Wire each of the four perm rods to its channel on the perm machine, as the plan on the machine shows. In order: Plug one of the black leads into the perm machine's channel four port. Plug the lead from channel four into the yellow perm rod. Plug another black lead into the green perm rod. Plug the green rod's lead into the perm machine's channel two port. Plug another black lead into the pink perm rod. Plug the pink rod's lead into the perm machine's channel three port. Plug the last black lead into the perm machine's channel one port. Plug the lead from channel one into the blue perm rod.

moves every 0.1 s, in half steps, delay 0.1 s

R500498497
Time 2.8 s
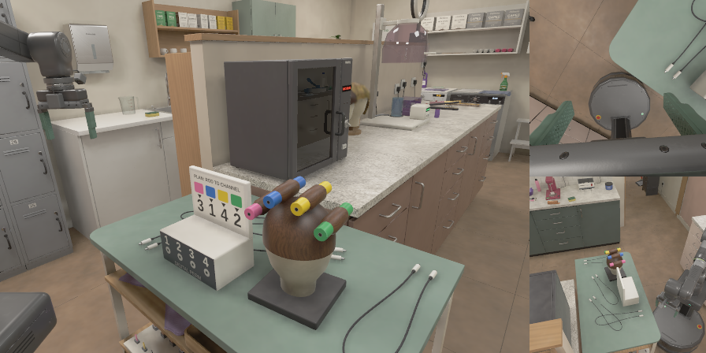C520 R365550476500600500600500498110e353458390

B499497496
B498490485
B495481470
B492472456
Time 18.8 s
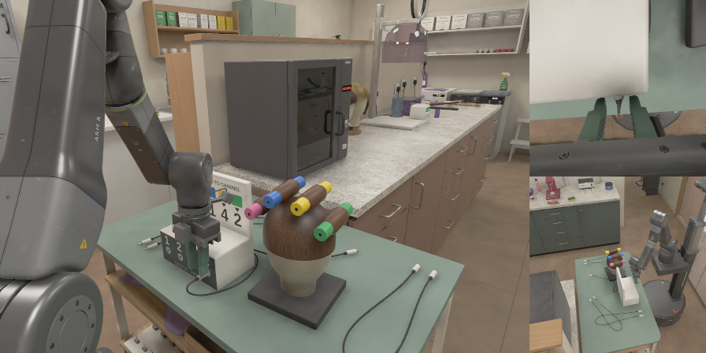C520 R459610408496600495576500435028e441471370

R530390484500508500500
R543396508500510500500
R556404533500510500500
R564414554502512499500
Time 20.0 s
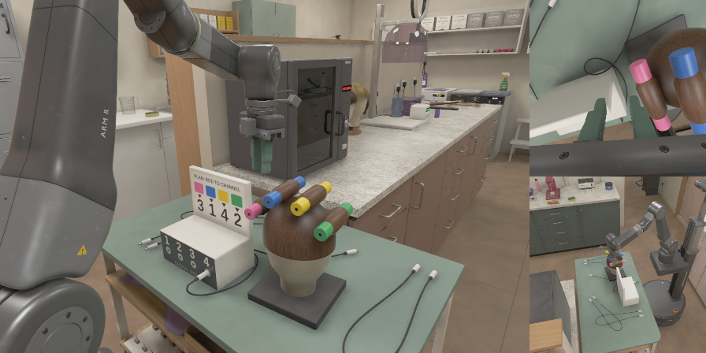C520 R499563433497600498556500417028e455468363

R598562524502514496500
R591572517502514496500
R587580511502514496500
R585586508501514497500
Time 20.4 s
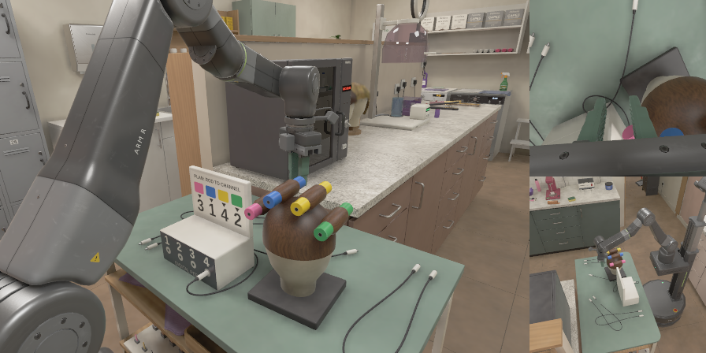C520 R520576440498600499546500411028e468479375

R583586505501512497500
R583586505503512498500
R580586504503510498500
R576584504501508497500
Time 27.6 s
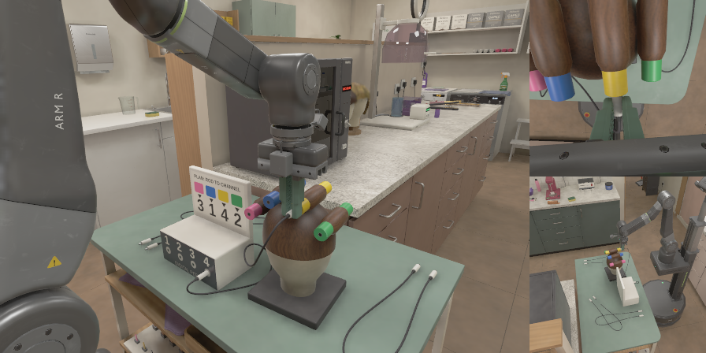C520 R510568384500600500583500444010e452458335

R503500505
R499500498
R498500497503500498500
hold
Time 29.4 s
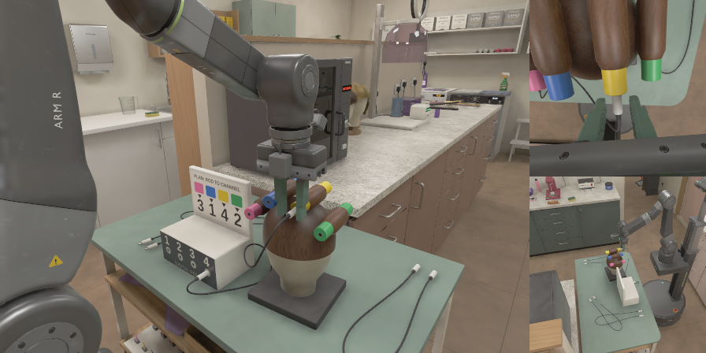C520 R510568384501600502583500444028e450458333

hold
hold
R501498502
hold
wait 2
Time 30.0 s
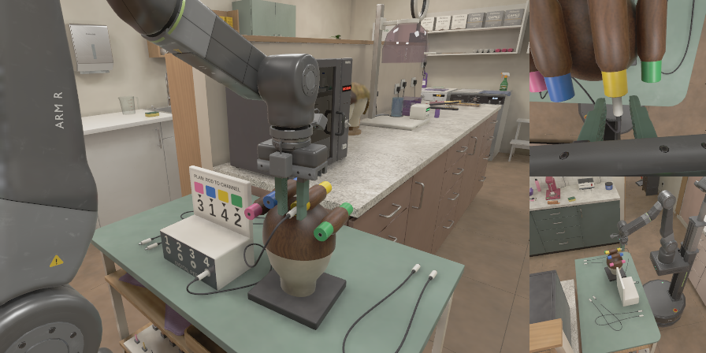C520 R510568385501600502583500444028e451458334

R498484497
R504466495
R531452500
R560448510
R587468521498502501500
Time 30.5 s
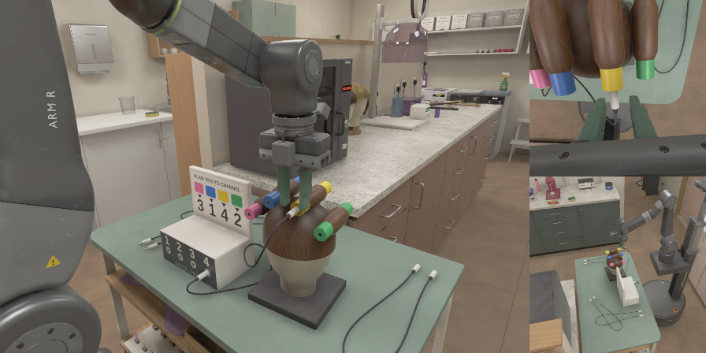C520 R513561384501600502583500444028e450457332

R602496528498504501500
R604526534500506500500
R598546536
R593560536500504500500
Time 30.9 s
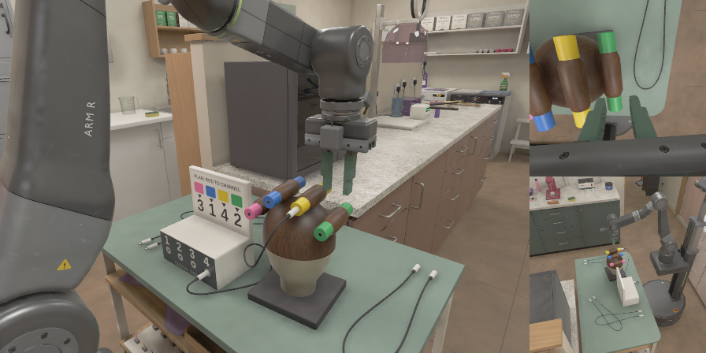C520 R533560390500600501581500441028e463462342

R588566535500506500500
R583570535501506497500
R581572535501506497500
R581576535499506498500
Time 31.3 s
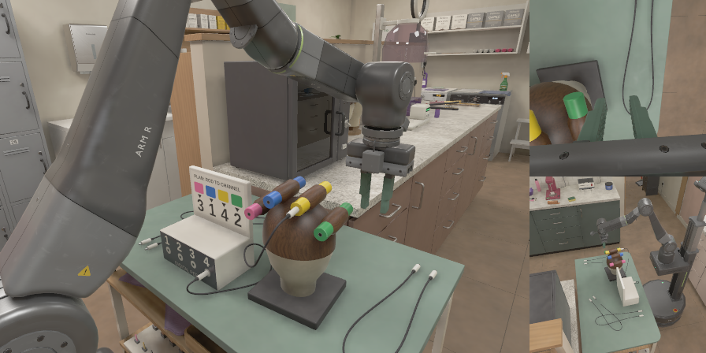C520 R553574398500600501579500438028e482474355

R581576535500506500500
R579576536502506499500
R579576536502506499500
R579576536499506498500
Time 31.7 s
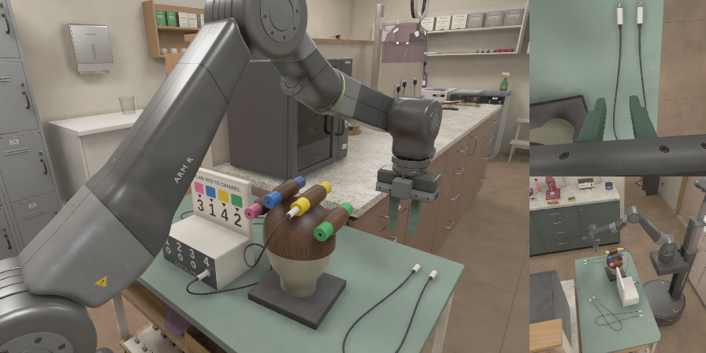C520 R572590406500600500576501435028e498491366

R579576536499504498500
R573572534502504499500
R567566531502504499500
R550548523
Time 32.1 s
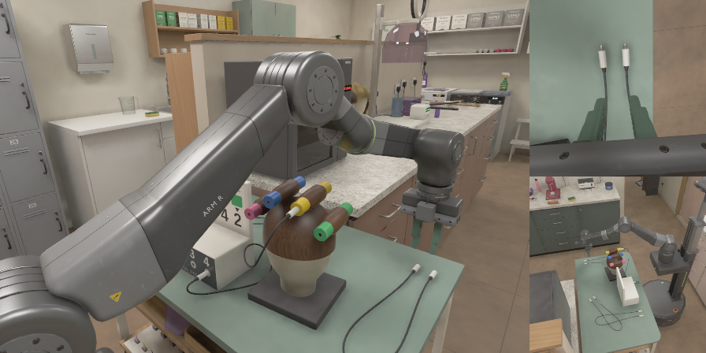C520 R589607414499600500574500432028e512514374

R530530514
R513512506
hold
hold
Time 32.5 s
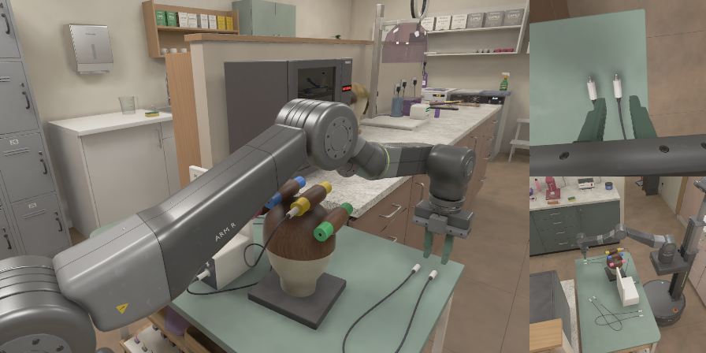C520 R597615417500600500573500431028e518529377

hold
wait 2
R496496500
hold
hold
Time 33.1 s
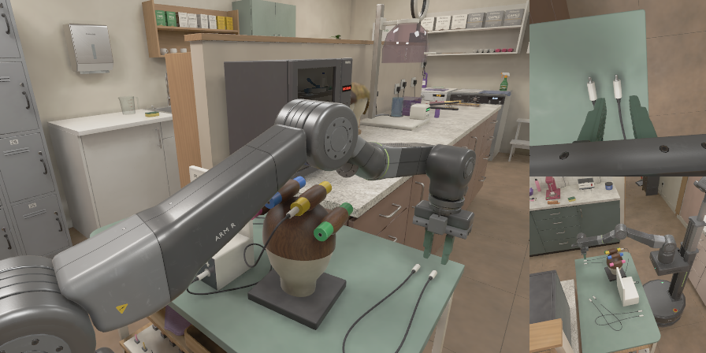C520 R597615417500600500573500432028e518529377

hold
R497512499
R497528499
R499544498
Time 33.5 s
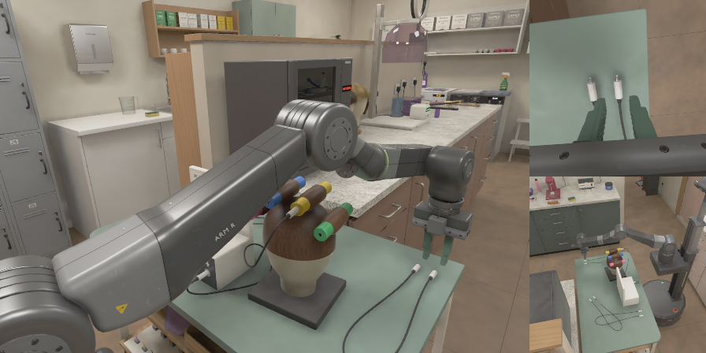C520 R597617417500600500573500432028e518529377

R499550498
R499542498
R498526501
R497510499
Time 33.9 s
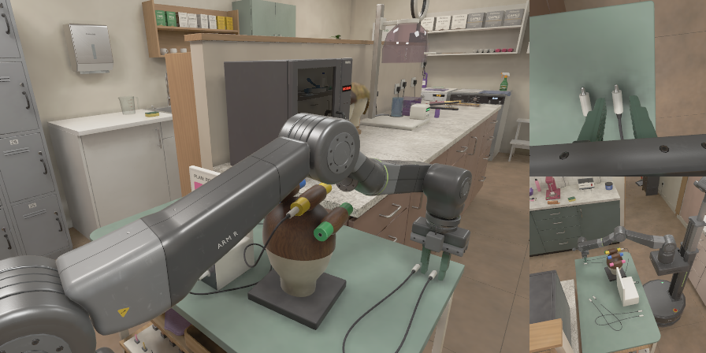C520 R597626417500600500573500432028e519535378

hold
hold
R498498501500500500472
hold
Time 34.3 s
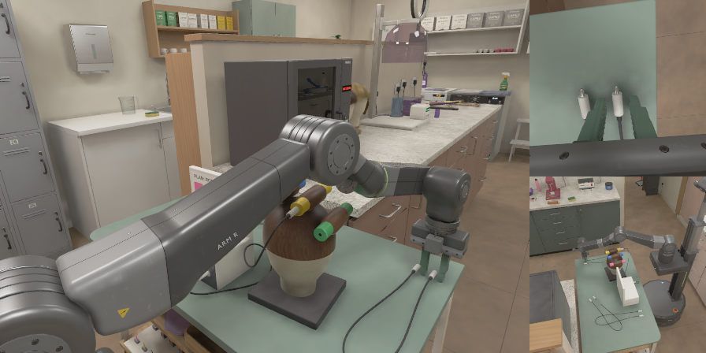C520 R597627417500600500573500432028e519535378

R497498499
hold
hold
hold
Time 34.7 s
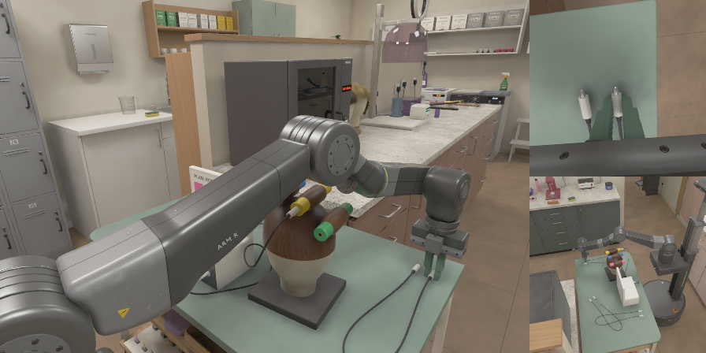C520 R597627417500600500573500432010e519535378

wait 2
R497482499
R495462496
R480436484
R461420468500498500500
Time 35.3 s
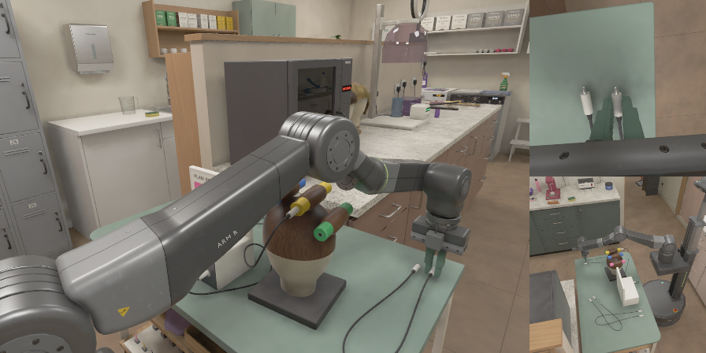C520 R597624417500600500573500432010e519533378

R441418452500496500500
R428432441500496500500
R420442437500494500500
R418446436500494500500
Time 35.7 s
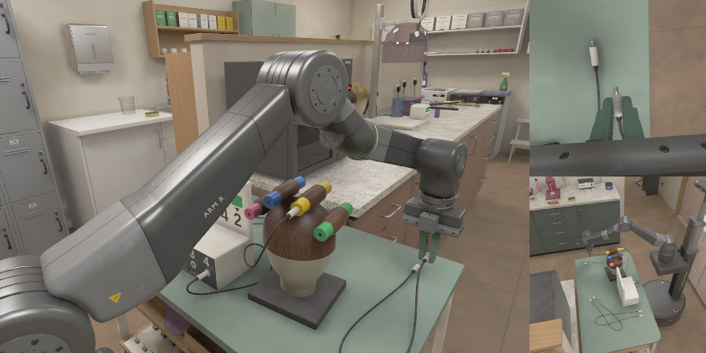C520 R586608408500600501574500433010e510508371

R415450435498494501500
R410456436498494501500
R409460437500494500500
R408462435500494500500
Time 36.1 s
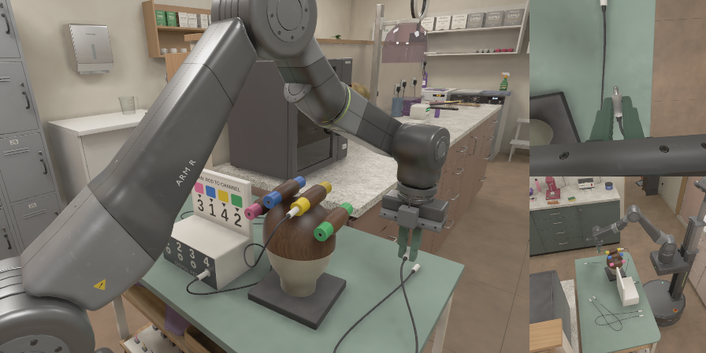C520 R567597394501600501577500437010e497487361

R408464435498494501500
R409466437498496501500
R406466441500496500500
R404464444501494502500
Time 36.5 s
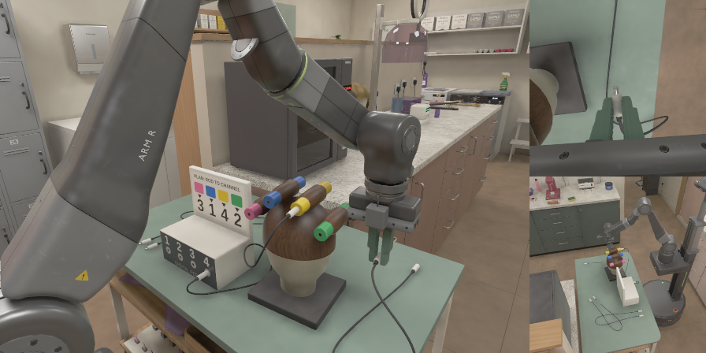C520 R547590380501600501580500440010e482472350

R399462452
R400462464498496501500
R411464490
R430470513
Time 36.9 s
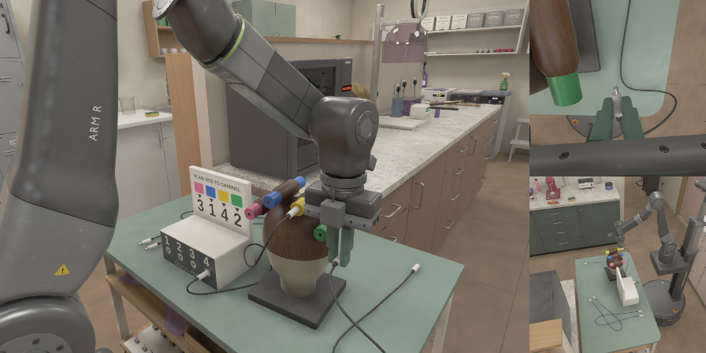C520 R526582369501600501582500443010e464461338

R465482527
R494492528
R506496517
R503498505
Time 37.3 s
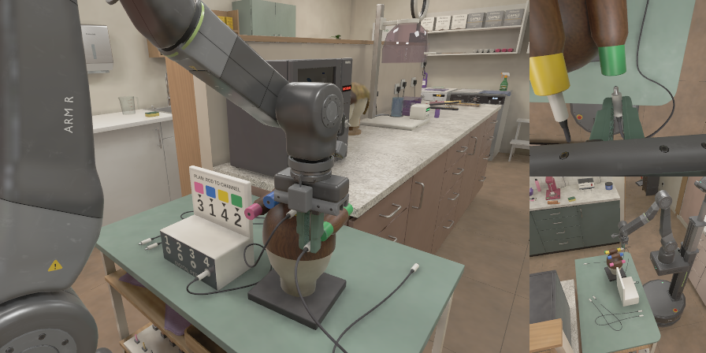C520 R517577373501600501582500443010e457459336

hold
hold
hold
hold
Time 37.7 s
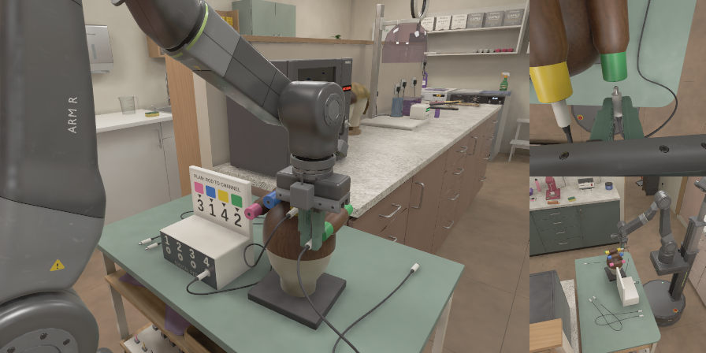C520 R517577374501600501582500443010e457459336

R501500497
hold
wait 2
R501498506
R506498513
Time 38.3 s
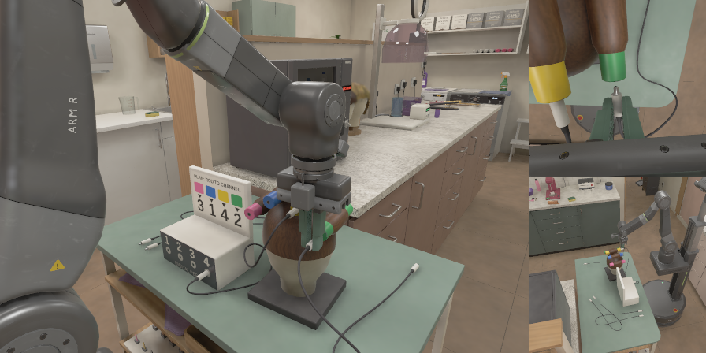C520 R518577374501600501582500443010e457459336

R510498515
R508498514
R508498514
R511498517
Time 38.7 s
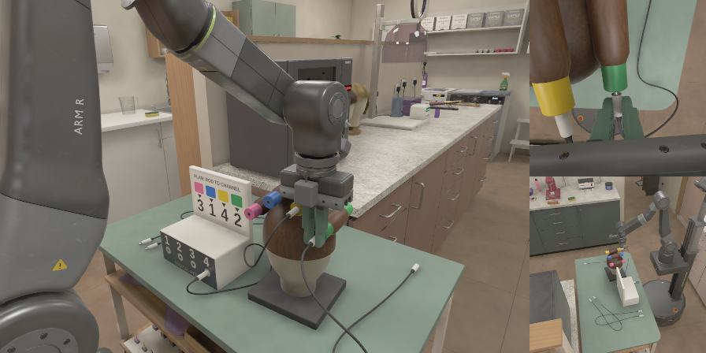C520 R519577377500600500582500443010e459460338

R512500519
R512500519
hold
R506500510
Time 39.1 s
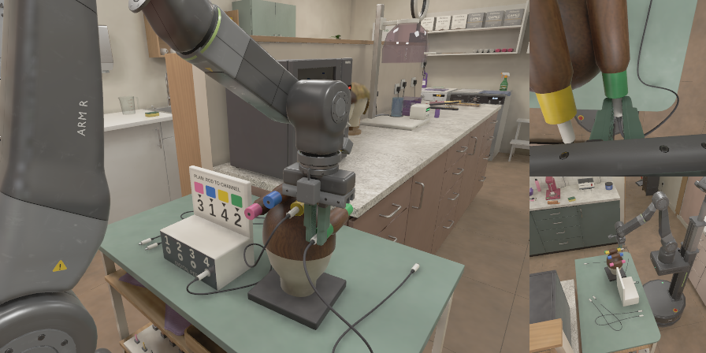C520 R520577378500600499582500443010e460461340

R502500503
R498500497
hold
R496500498502500499500
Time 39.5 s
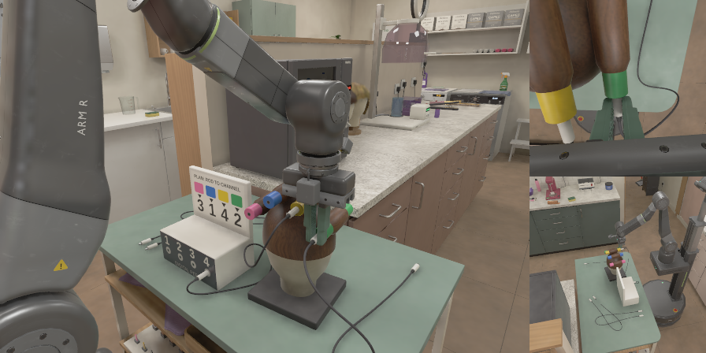C520 R520577378500600500582500443010e459460339

hold
hold
R496500498500500500518
hold
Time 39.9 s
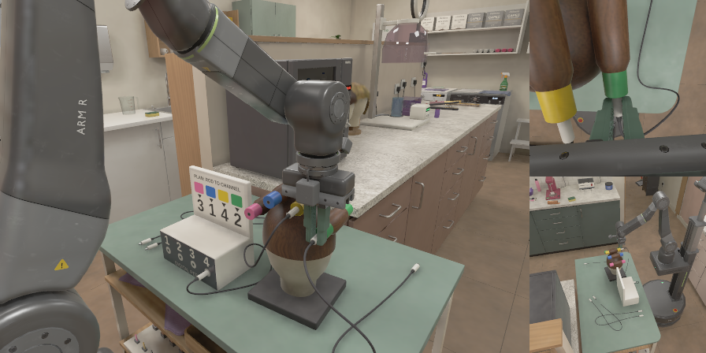C520 R520577378501600501582500443010e459460338

hold
hold
R499498498
hold
hold
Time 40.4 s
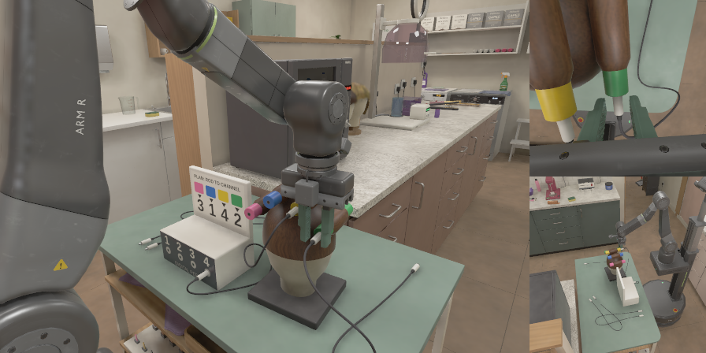C520 R520577378501600501582500443028e459460338

hold
R498482497
R504464495
R530450503
R562446516
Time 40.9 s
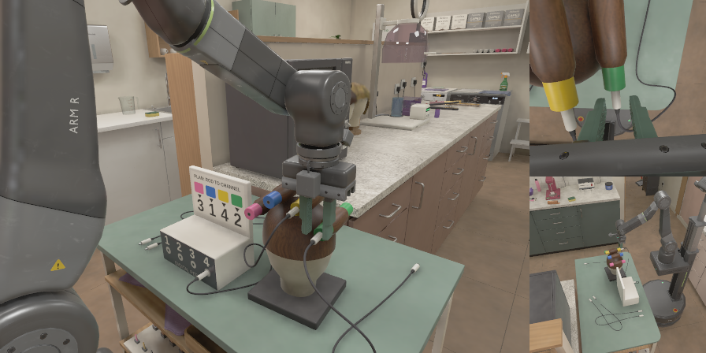C520 R521572377501600501582500443028e457459336

R587468533498502501500
R598498547500504500500
R597526557500506500500
R589542560500506500500
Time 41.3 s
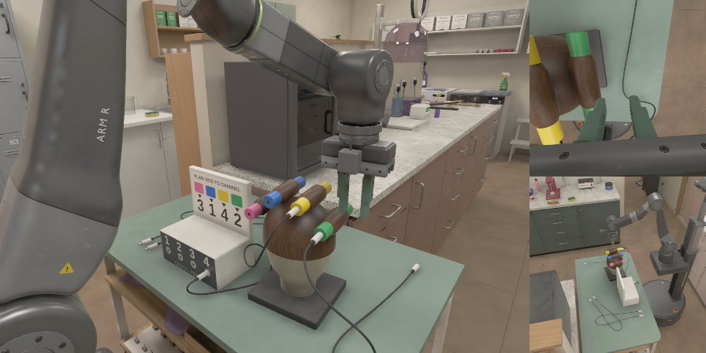C520 R540568385500600501581500442028e467463343

R583554561500506500500
R581560562500506500500
R579562562501506497500
R576564561501506497500
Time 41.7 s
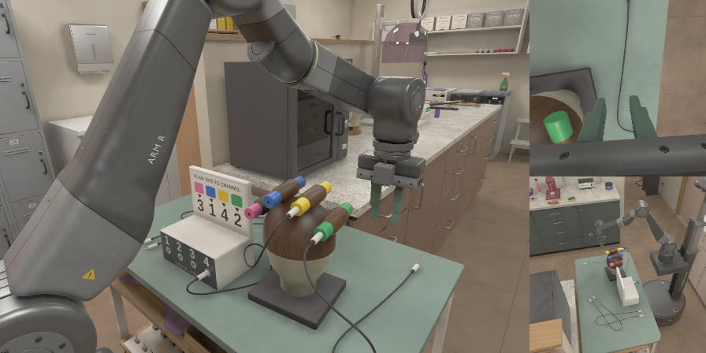C520 R559580399499600500578501438028e485477357

R574564562502506499500
R574566562500506500500
R573570560500506500500
R570572560502506499500
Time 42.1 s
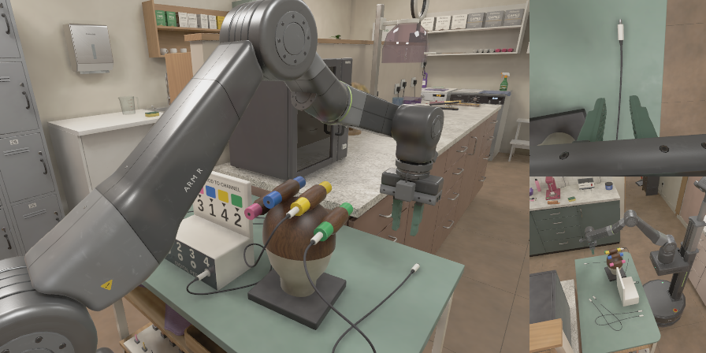C520 R576594413499600500575500434028e500495369

R562576553501506497500
R551578544
R530564526502502499500
R512542511
